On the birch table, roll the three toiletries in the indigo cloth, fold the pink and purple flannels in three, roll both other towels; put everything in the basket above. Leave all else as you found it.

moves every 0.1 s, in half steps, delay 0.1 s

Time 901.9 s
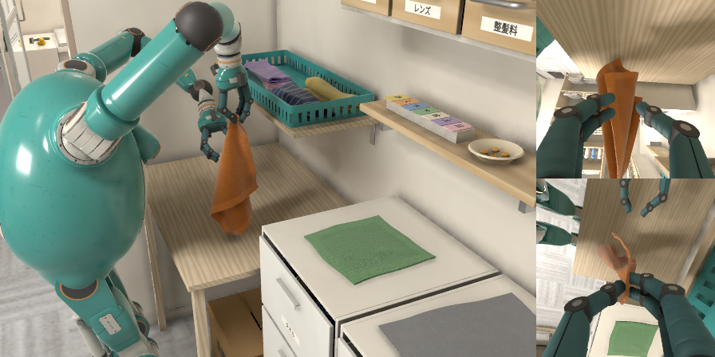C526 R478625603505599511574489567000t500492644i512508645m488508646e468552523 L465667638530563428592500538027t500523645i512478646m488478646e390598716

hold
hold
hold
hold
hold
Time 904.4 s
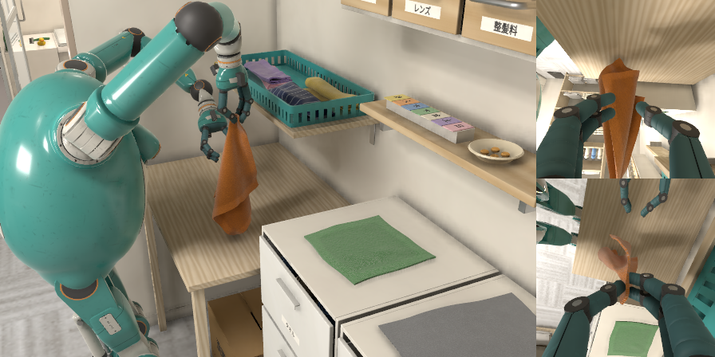C526 R478625603505599511574489567000t500492644i512508645m488508646e468552523 L465667638530563428592500538027t500523645i512478646m488478646e390598716

hold
hold
hold
hold
hold
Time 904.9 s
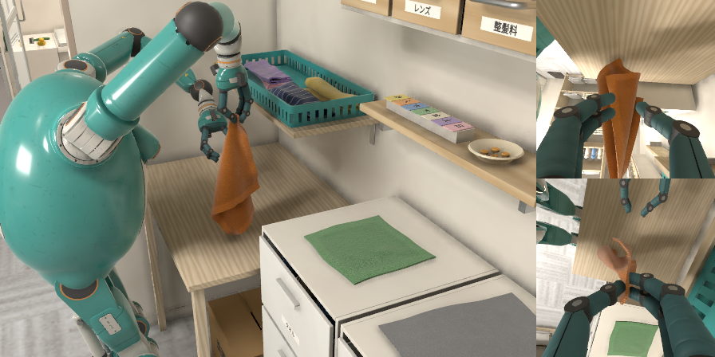C526 R478625603505599511574489567000t500492644i512508645m488508646e468552523 L465667638530563428592500538027t500523645i512478646m488478646e390598716

hold
hold
hold
hold
R500498500498486499500 L500500500496500498500
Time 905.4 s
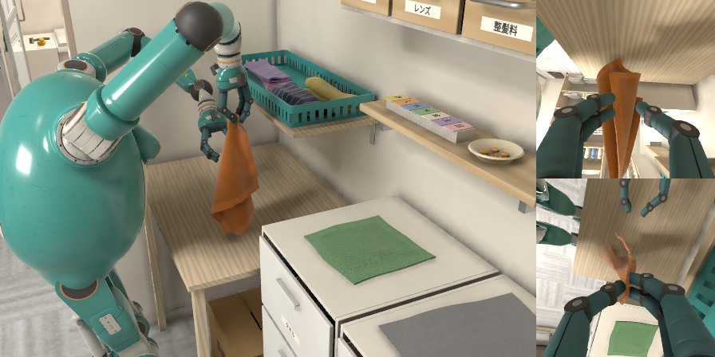C526 R478625603505599511574489567000t500492644i512508645m488508646e468552523 L465667638530563428592500538027t500523645i512478646m488478646e390598716

R500496500498472499500 L500500500495500497500
R502496501498468499500 L500500500495500497500
R502492501498470499500 L502500501495500497500
R500490500498470499500
R500490500498468499500 L502500501496500498500t500499500i500501500
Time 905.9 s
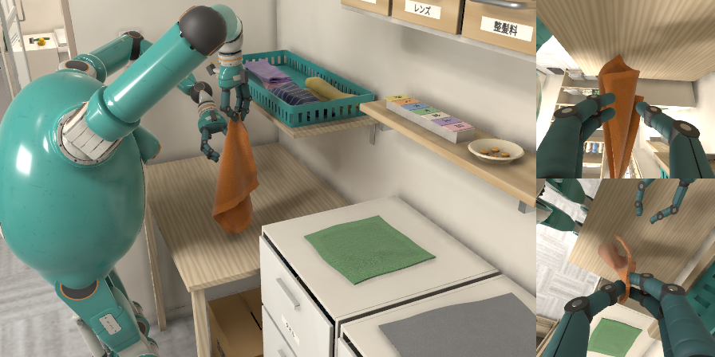C526 R478624603504599510552490585000t500492644i512508645m488508646e470554523 L465667638531559426592500538027t500523645i512478646m488478646e388602717

R500490500498468499500e500500500 L503500499495500497500
R500492500498468499500t500512495 L501500498494500499500
R500492500499468497500 L501500498495500497500
R500494500499470497500 L501500498495500497500
R500496500498472499500i500490496 L504498497495500497500
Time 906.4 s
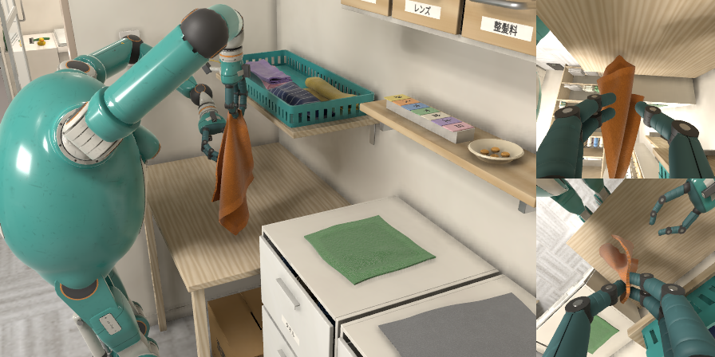C526 R478621603502600510524490597000t500493644i512508645m488508646e471555523 L466667638532555423593500538026t500522645i512479646m488478646e387605718

R500496500498474499500t500512494m500490495 L504500497496500498500
R500496500500474500500 L503500495496500498500
R500496500499474502500 L504498491495500497500
R500498500497474501500 L505500489
R502498501498474499500e502502501 L505500489496500498500
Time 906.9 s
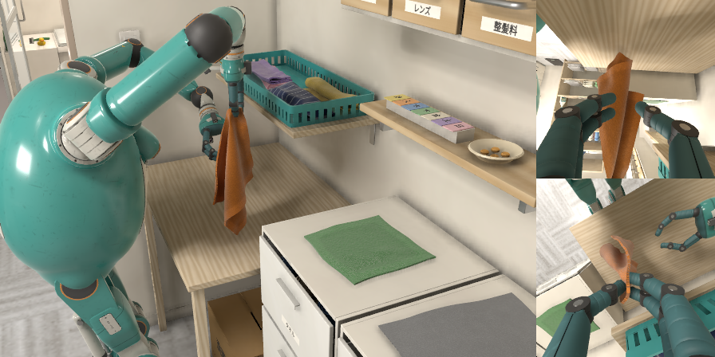C526 R478621603500600509501491600000t500493644i512508645m488508646e472557523 L466667636533551421593500538026t500522645i512479646m488478646e387608718

R500496500500474500500 L505498489495500497500
R500496500500474500500 L505498489
R500500500500474500500 L504500491496500500500
R500500500500474500500 L504500491496500498500
R500498500498474499500 L503500495496500498500
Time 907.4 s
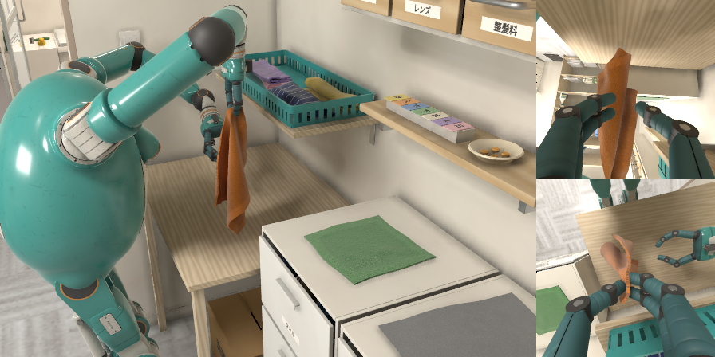C526 R478620603498600508474492596000t500493644i512508645m488508646e474559523 L468666633533547419593500538026t500522645i512479646m488478646e389611717

R500498500498476499500 L502498496495500497500
R500500500500484500500
Rm500490496
hold
hold
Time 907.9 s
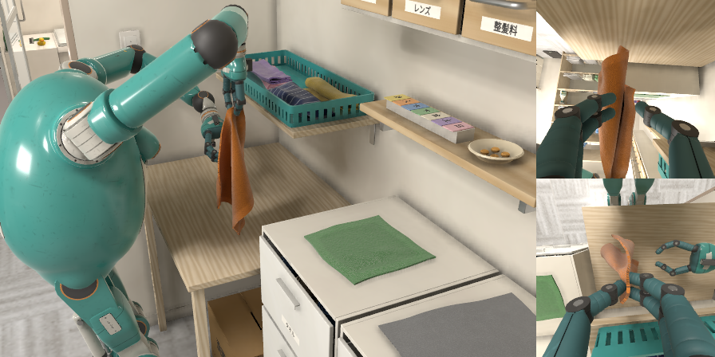C526 R478620603498600507462492592000t500493644i512508645m488508646e474560523 L468666633534545417593500538026t500522645i512479646m488478646e389613717

hold
hold
hold
hold
hold
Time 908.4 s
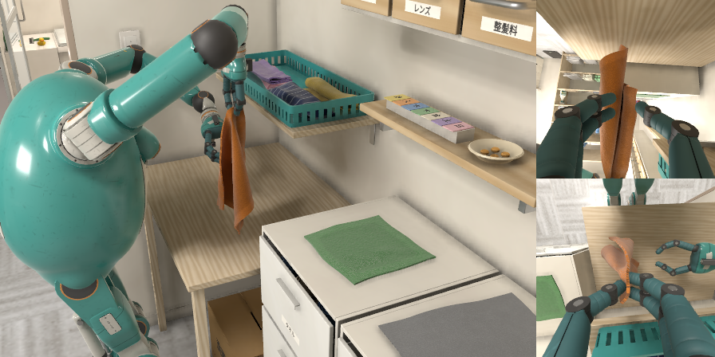C526 R478620603498600507462492592000t500493644i512508645m488508646e474560523 L468666633534545417593500538026t500522645i512479646m488478646e389613717

hold
hold
hold
hold
hold
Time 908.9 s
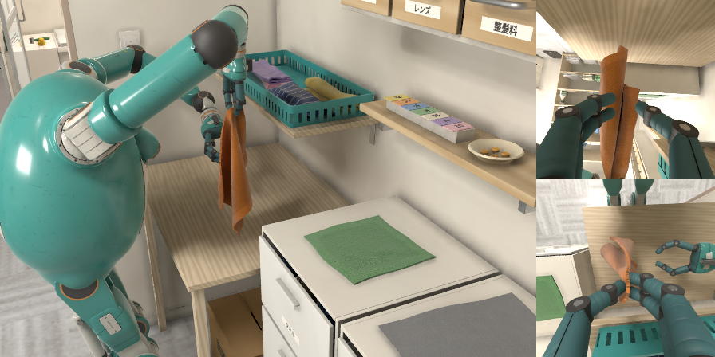C526 R478620603498600507462492592000t500493644i512508645m488508646e474560523 L468666633534545417593500538026t500522645i512479646m488478646e389613717

hold
hold
hold
hold
hold
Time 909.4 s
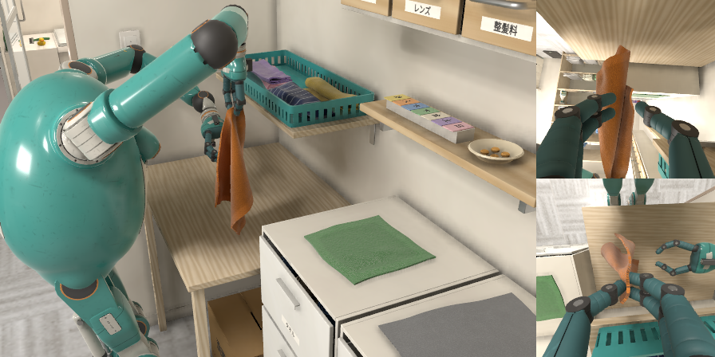C526 R478620603498600507462492592000t500493644i512508645m488508646e474560523 L468666633534545417593500538026t500522645i512479646m488478646e389613717

hold
hold
hold
hold
hold
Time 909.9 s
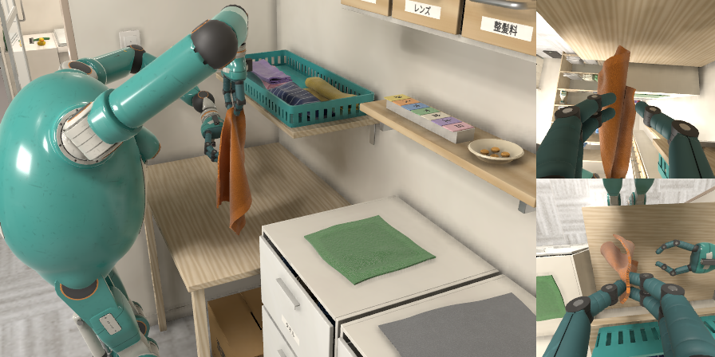C526 R478620603498600507462492592000t500493644i512508645m488508646e474560523 L468666633534545417593500538026t500522645i512479646m488478646e389613717

hold
hold
hold
hold
hold
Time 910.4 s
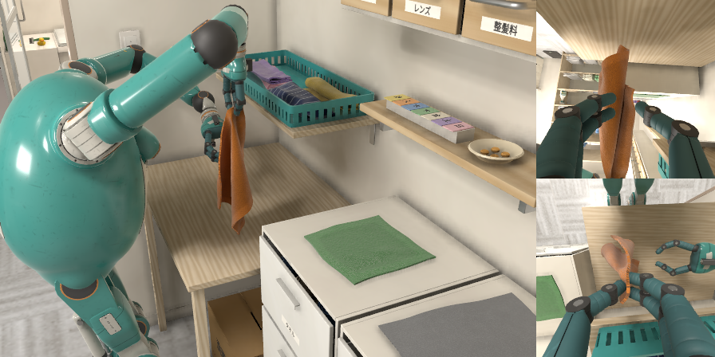C526 R478620603498600507462492592000t500493644i512508645m488508646e474560523 L468666633534545417593500538026t500522645i512479646m488478646e389613717

hold
hold
hold
hold
hold
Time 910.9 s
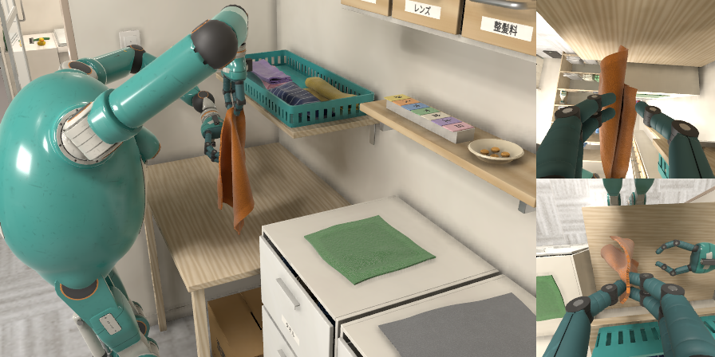C526 R478620603498600507462492592000t500493644i512508645m488508646e474560523 L468666633534545417593500538026t500522645i512479646m488478646e389613717

hold
hold
hold
hold
R500500500500492500500e497496501 L501500498
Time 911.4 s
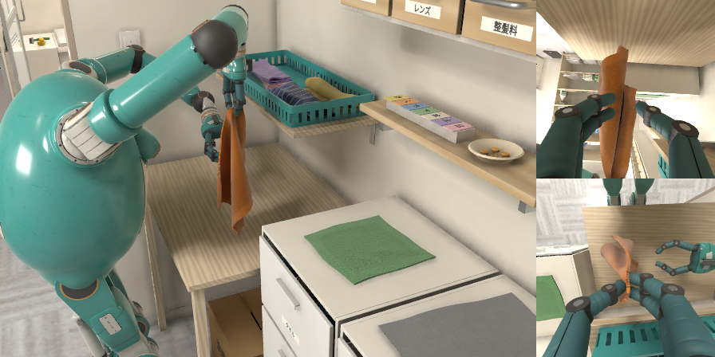C526 R478620603498600507462492592000t500493644i512508645m488508646e474560523 L468666633534545417593500538026t500522645i512479646m488478646e389613717

R502500501500484500500
R501498503501482498500 L499502497
R500500500501480498500 L498502495498500499500
R500500500500480500500 L499500493
R502500501500482500500 L499500493
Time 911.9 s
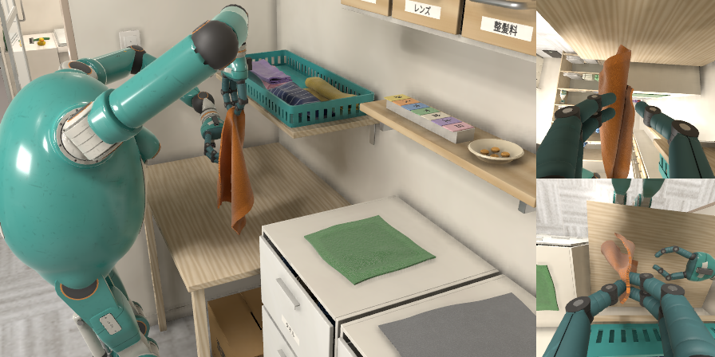C526 R479620603497600507447492584000t500493644i512508645m488508646e475561524 L468666632534544417593500538026t500522645i512479646m488478646e389613717

R502500501501482498500 L499500493
R502500501501482498500 L499500493498500499500
R500500500501482498500 L498500490
R500500500501482498500 L498502490
R502500501500480500500 L499502493
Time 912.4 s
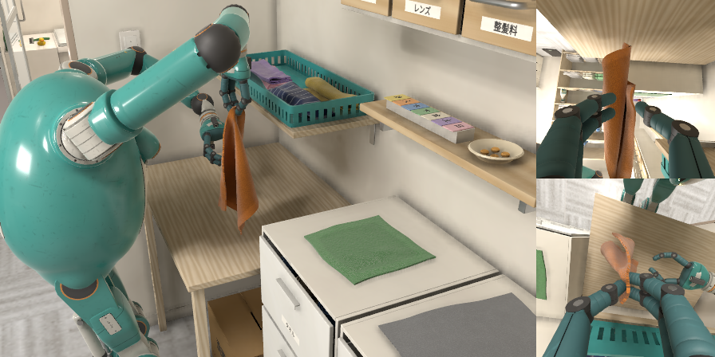C526 R479620603498600508433493574000t500493644i512508645m488508646e476563524 L468666629534544417593500538026t500522645i512479646m488478646e390614717

R502500501498480499500e500498504 L499500493498500499500
R502500501499482497500 L499500493
R500500500501482498500 L498500495
R500498500501482498500 L500498496
R500500500500482500500
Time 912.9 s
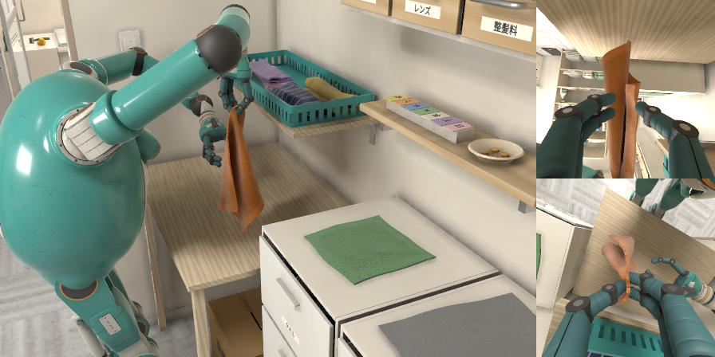C526 R479620603498600507422494562000t500493644i512508645m488508646e476563524 L467666628534543416593500538026t500522645i512479646m488478646e390614717

hold
hold
L500500500498500499500
hold
hold
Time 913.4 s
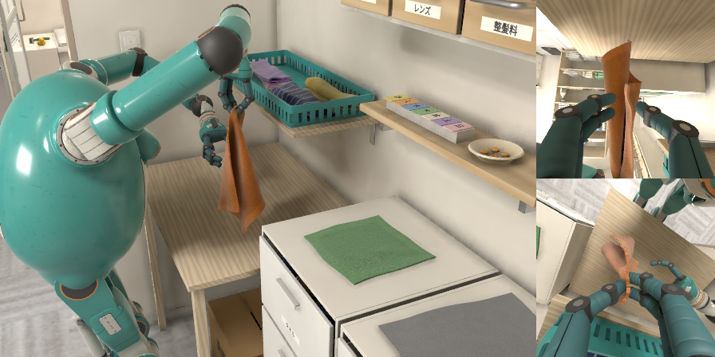C526 R479620603497600507418494557000t500493644i512508645m488508646e477564524 L468666628535542416593500538026t500522645i512479646m488478646e390615717

hold
hold
L498500499
hold
hold
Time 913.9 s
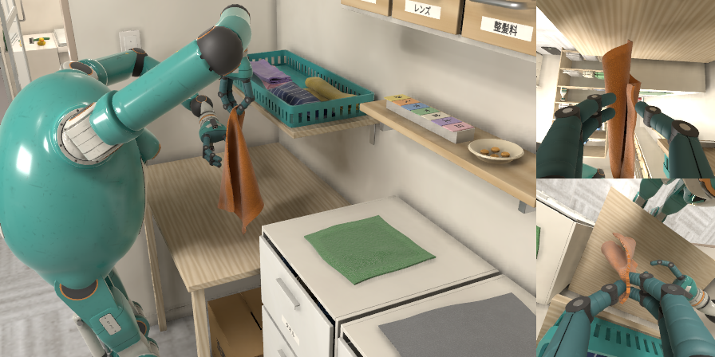C526 R479620603497600507418494557000t500493644i512508645m488508646e477564524 L467666627535542416593500538026t500522645i512479646m488478646e390615717

hold
hold
hold
hold
hold
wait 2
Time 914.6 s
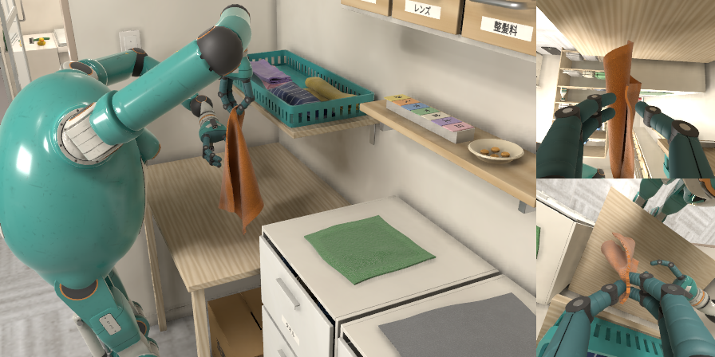C526 R479620603497600507418494557000t500493644i512508645m488508646e477564524 L467666627535542416593500538026t500522645i512479646m488478646e390615717

hold
hold
hold
hold
hold
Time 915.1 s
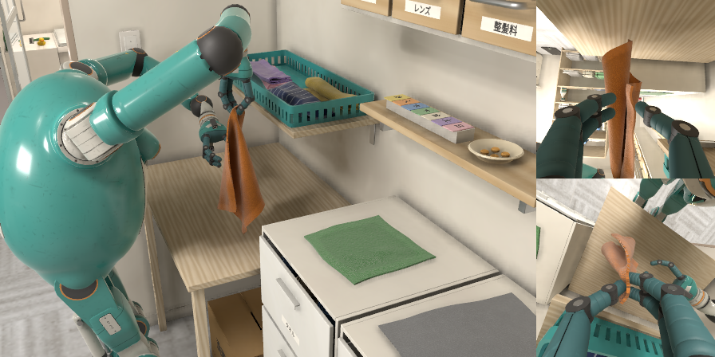C526 R479620603497600507418494557000t500493644i512508645m488508646e477564524 L467666627535542416593500538026t500522645i512479646m488478646e390615717

hold
hold
hold
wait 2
L506502496500506500500
L512504493497510501500
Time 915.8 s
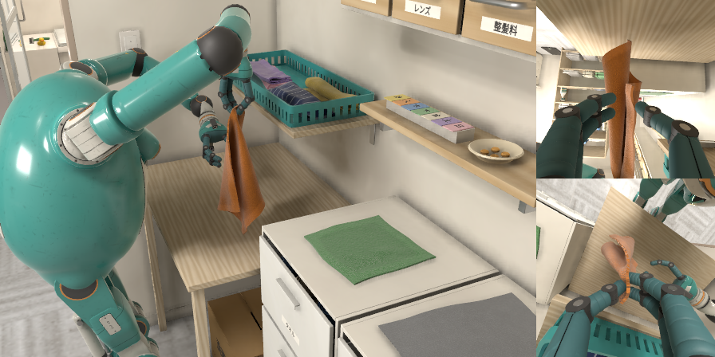C526 R479620603497600507418494557000t500493644i512508645m488508646e477564524 L468667627533542415593500536026t500522645i512479646m488478646e391616717

L519506489496512500500
L523510484496514498500
L522512482498514499500
L518512480498512499500
L514510480498508499500m500501500
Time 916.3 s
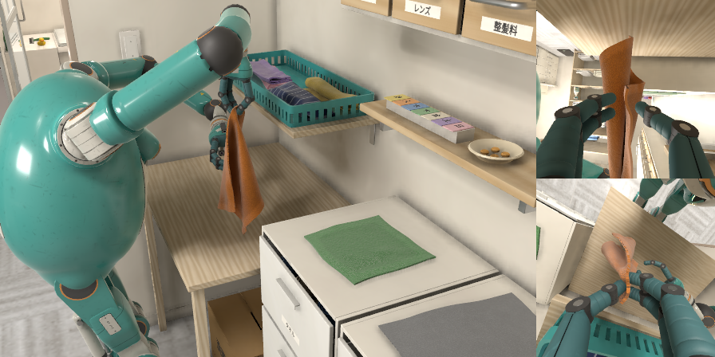C526 R479620603497600507418494557000t500493644i512508645m488508646e477564524 L473669623522539411597500524026t500522645i512479646m488478646e400622712

L508510477m500500501
L506510478m500501500
L504510478
L504508482t500496499i500503499m500503499
L502506487t500499500i500501500m500501500
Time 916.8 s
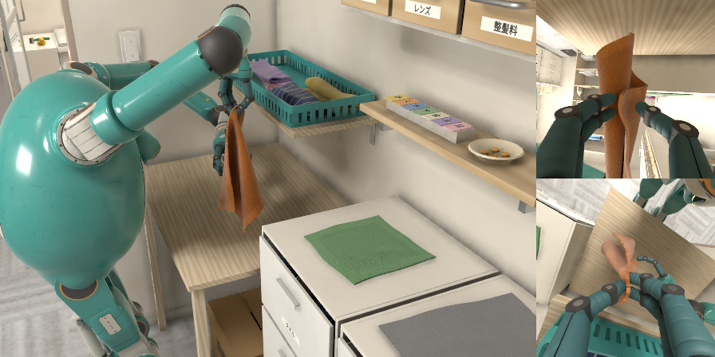C526 R479620603497600507418494557000t500493644i512508645m488508646e477564524 L475671617521539410597500523026t500522645i512479646m488479647e403624710

hold
hold
L500500500t500498500i500502500m500502500
Lt500496499m500503499
Lt500498500m500502500
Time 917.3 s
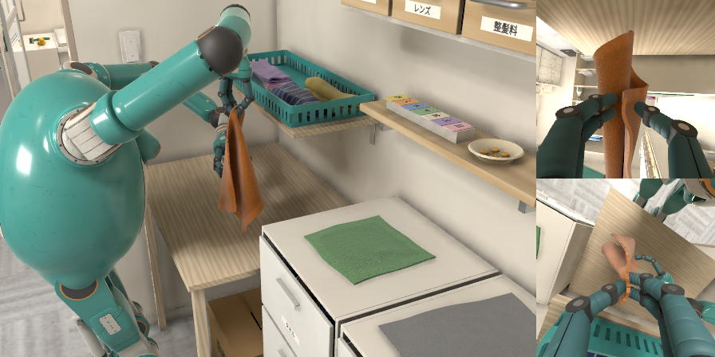C526 R479620603497600507418494557000t500493644i512508645m488508646e477564524 L475672616521539410597500523021t500519645i512481646m488481646e404625709

Lt500496499i500503499m500504499
Lt500498501i500502501m500502501
Lt500498500i500502500m500502500
Lt500493498i500506499m500505499
Lt500498500i500502500m500502500
Li500503500m500503500
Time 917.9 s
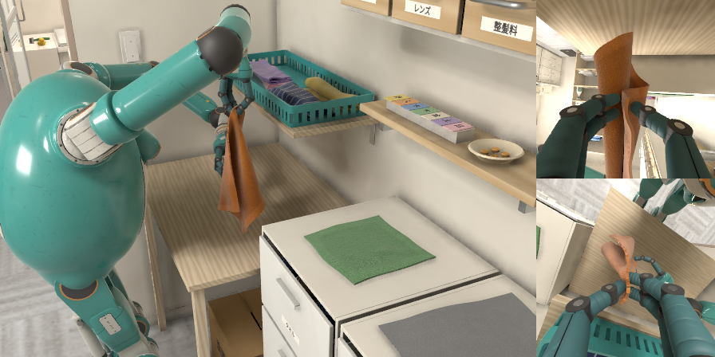C526 R479620603497600507418494557000t500493644i512508645m488508646e477564524 L475672616521539410597500523009t500512644i512486646m488486646e404625709

Lt500499500i500501500m500501500
Lt500499501i500502501m500502501
Lt500498500i500501500m500501500
Lt500493498i500505498m500506498
Lt500499499i500502499m500502499
Lt500495498i500505498m500505498
Lt500499501i500502501m500502501
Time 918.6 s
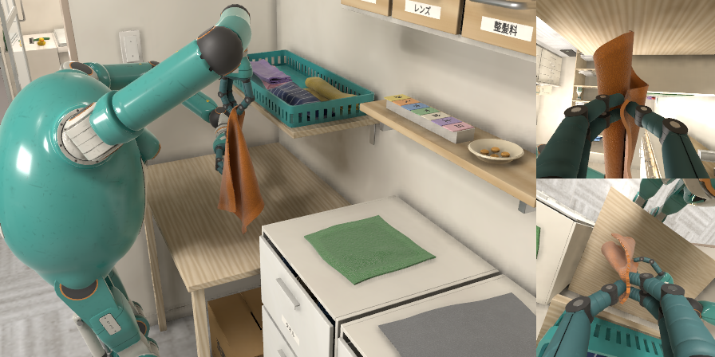C526 R479620603497600507418494557000t500493644i512508645m488508646e477564524 L475672616521539410597500523002t500509644i512490645m488490645e404625709

hold
Lt500499502i500502502m500502502
Lt500497501i500504501m500504501
Lt500496500i500505500m500505500
Lt500494499i500507499m500507499
Lt500497499i500508499m500508499
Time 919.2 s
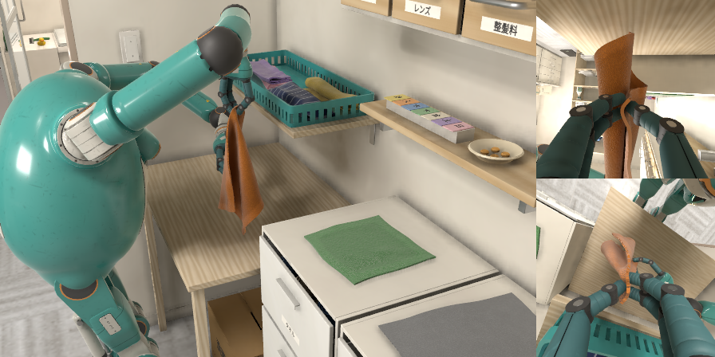C526 R479620603497600507418494557000t500493644i512508645m488508646e477564524 L475672616521539410597500523000t500508646i512492648m488493648e404625709

Lt500493497i500506497m500506497
Lt500486494i500511495m500511495
Lt500479490i500515492m500515492
Lt500480490m500516492
hold
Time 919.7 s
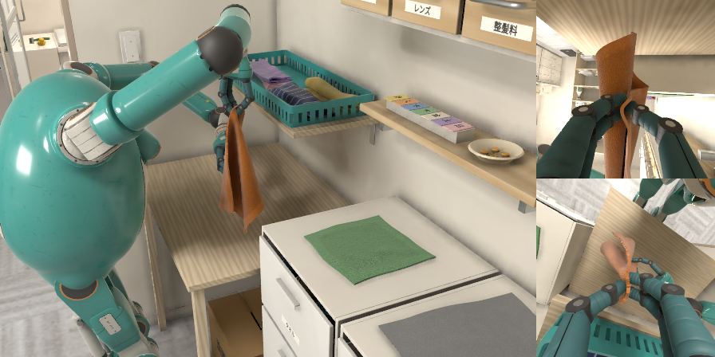C526 R479620603497600507418494557000t500493644i512508645m488508646e477564524 L475672616521539410597500523000t500507646i512494648m488494648e404625709

hold
hold
hold
R499500497505492498500 L495496506506498501500
R496502494509486495500 L487490514514498504500
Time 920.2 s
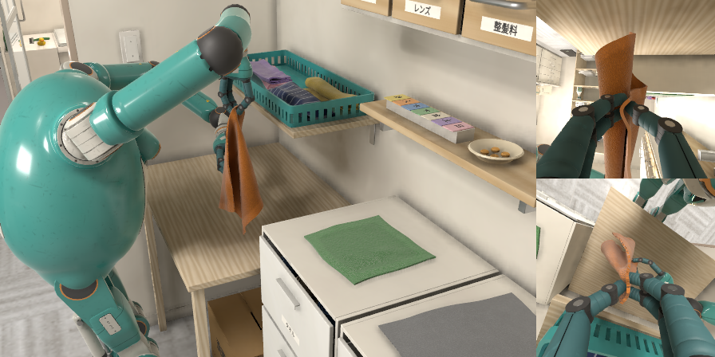C526 R479620603497600507418494556000t500493644i512508645m488508646e477564524 L475672616521540411597500523000t500507646i512494648m488494648e404625709

R492504489511484496500 L481484522515498505500
R488506488510484498500 L473482529515498505500
R490506489510484498500 L470482535515498505500
R489504490511484496500 L473482534515498505500e478436509
R492504489511484496500 L477486525515498505500
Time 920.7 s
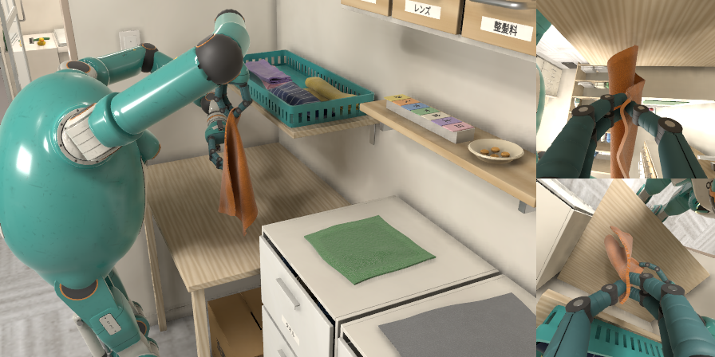C526 R477621601499598518409492541000t500493644i512508645m488508646e477566515 L467668625521554419597501526000t500507646i512494648m488494648e399607713

R494502493510486498500 L483488516515498505500
R497504496504492500500 L492498507509500504500
hold
hold
hold
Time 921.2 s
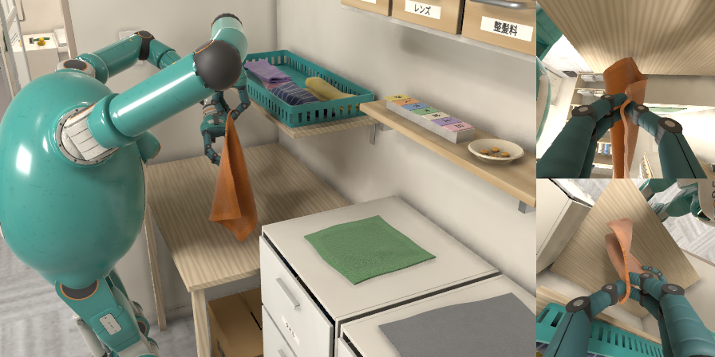C526 R476622600499598522407491534000t500493644i512508645m488508646e476567512 L465666627521560423596501527000t500507646i512494648m488494648e398601713

L500498500
hold
hold
R501500498
hold
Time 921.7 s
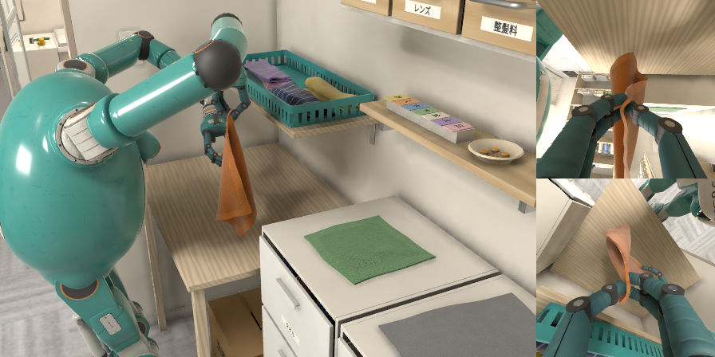C526 R476622600499598522407491535000t500493644i512508645m488508646e476567512 L465666627521560423596501527000t500507646i512494648m488494648e398600713

hold
hold
hold
hold
hold
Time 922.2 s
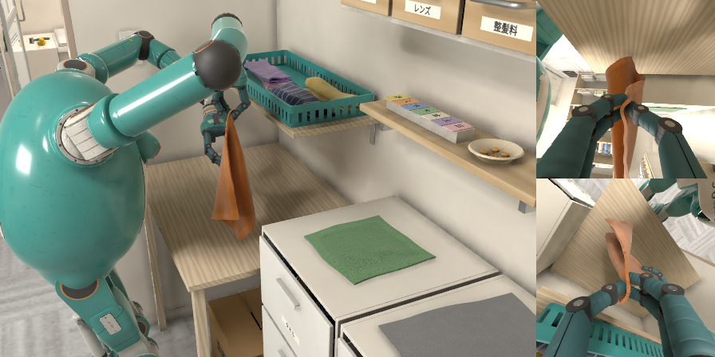C526 R476622599499598522407491535000t500493644i512508645m488508646e476567511 L465666627521560423596501527000t500507646i512494648m488494648e398600713

hold
hold
hold
hold
hold
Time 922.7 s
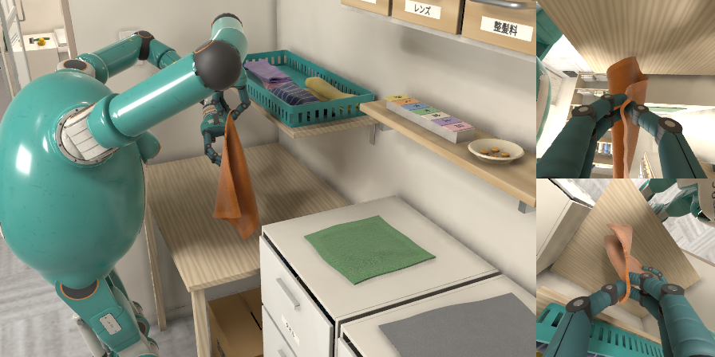C526 R476622599499598522407491535000t500493644i512508645m488508646e476567511 L465666627521560423596501527000t500507646i512494648m488494648e398600713

hold
hold
hold
hold
hold
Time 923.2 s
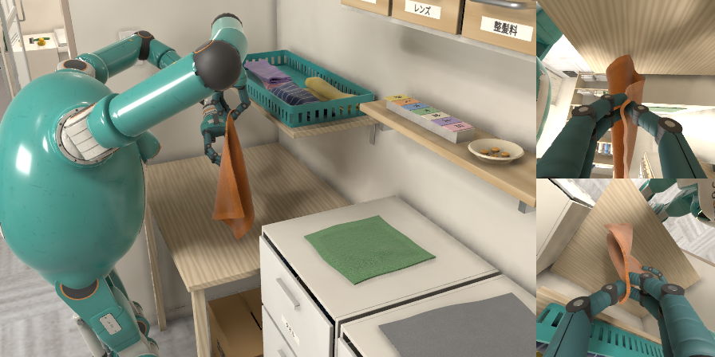C526 R476622599499598522407491535000t500493644i512508645m488508646e476567511 L465666627521560423596501527000t500507646i512494648m488494648e398600713

hold
hold
hold
hold
hold
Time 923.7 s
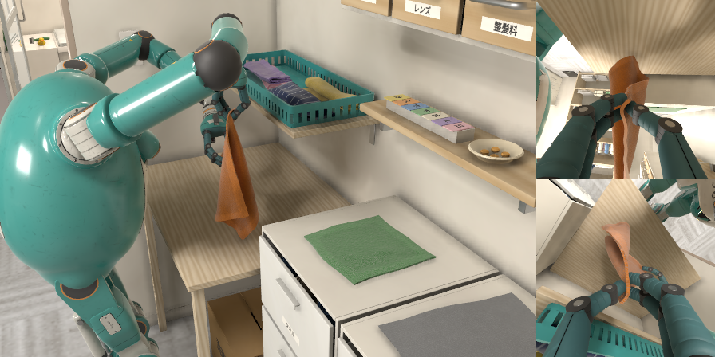C526 R476622599499598522407491535000t500493644i512508645m488508646e476567511 L465666627521560423596501527000t500507646i512494648m488494648e398600713

hold
hold
hold
hold
hold
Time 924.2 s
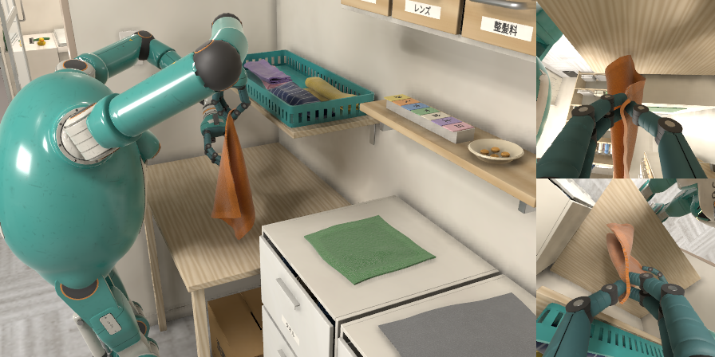C526 R476622599499598522407491535000t500493644i512508645m488508646e476567511 L465666627521560423596501527000t500507646i512494648m488494648e398600713

hold
hold
hold
hold
hold
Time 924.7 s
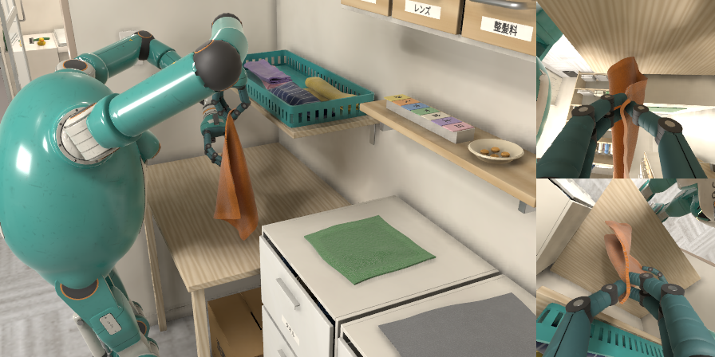C526 R476622599499598522407491535000t500493644i512508645m488508646e476567511 L465666627521560423596501527000t500507646i512494648m488494648e398600713

hold
hold
hold
hold
hold
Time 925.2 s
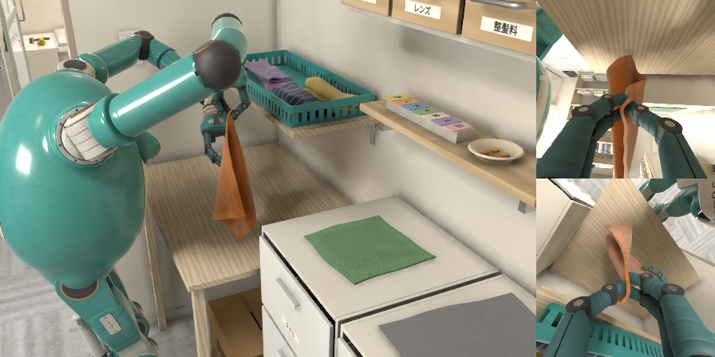C526 R476622599499598522407491535000t500493644i512508645m488508646e476567511 L465666627521560423596501527000t500507646i512494648m488494648e398600713

hold
hold
hold
hold
hold
